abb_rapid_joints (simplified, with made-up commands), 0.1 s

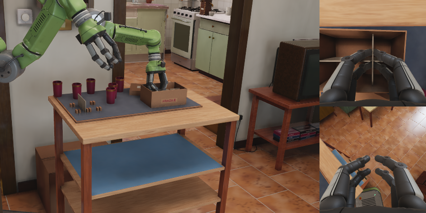R joints -3 -13 43 117 45 -139 153, 512 -207 333, 62 -10 -78, -20 -98 -2, 10, tips 18 -13 147, 18 13 146, -18 13 146, -18 -13 146. L joints 27 43 13 24 49 -95 28, 632 381 67, 17 -30 -94, -87 -50 0, 0, tips 18 6 145, 18 -7 145, -18 -6 145, -18 6 145. Torso joints 817. Base. Camera 725 -1422 618, -4 94 -33, 100 6 6
T_ROB_R: MoveAbsJ [-3.2,-13.0,43.2,117.0,45.1,-139.4,153.0], v10, fine, tool0;
T_ROB_R: g_MoveTo 9.7;
T_ROB_R: Set_thumb [18.4,-13.2,146.8];
T_ROB_R: Set_index [18.4,12.6,146.4];
T_ROB_R: Set_middle [-18.4,13.1,146.5];
T_ROB_R: Set_ring [-18.4,-13.1,146.5];
T_ROB_L: MoveAbsJ [27.0,43.2,12.6,23.8,49.0,-94.6,27.6], v10, fine, tool0;
T_ROB_L: g_MoveTo 0.0;
T_ROB_L: Set_thumb [18.3,5.7,145.5];
T_ROB_L: Set_index [18.4,-6.5,145.2];
T_ROB_L: Set_middle [-18.4,-5.8,144.7];
T_ROB_L: Set_ring [-18.4,6.5,145.0];
Set_torso [816.9];
Set_base [0.0,0.0,0.0];

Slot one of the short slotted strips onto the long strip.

T_ROB_R: MoveAbsJ [-3.2,-13.0,43.3,117.0,45.1,-139.4,153.0], v10, fine, tool0;
T_ROB_R: g_MoveTo 10.0;
T_ROB_R: Set_thumb [18.4,-13.2,146.2];
T_ROB_R: Set_index [18.4,12.9,146.5];
T_ROB_R: Set_middle [-18.4,13.0,147.0];
T_ROB_R: Set_ring [-18.4,-13.0,147.0];
T_ROB_L: MoveAbsJ [26.9,43.9,11.9,23.5,49.0,-94.5,27.1], v30, fine, tool0;
T_ROB_L: Set_thumb [18.2,-17.6,131.7];
T_ROB_L: Set_index [18.4,26.5,123.5];
T_ROB_L: Set_middle [-18.4,25.6,124.2];
T_ROB_L: Set_ring [-18.4,-26.5,123.1];
Set_base [0.2,0.1,0.0];
